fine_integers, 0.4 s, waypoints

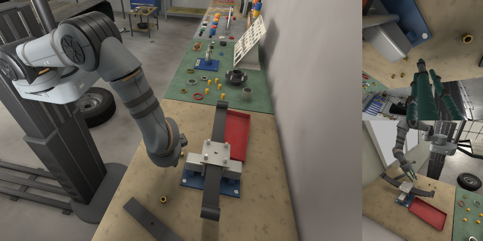R 502 -127 66, -8 40 -91, 16 -90 -41, 40. Base. Camera 633 -539 669, -14 72 -68, 98 21 2
50249,-12684,6605,-27145,-2404,616,4020,0,0,0

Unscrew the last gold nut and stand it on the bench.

50640,-9150,5911,-23618,6051,-2202,4022,3,1,0
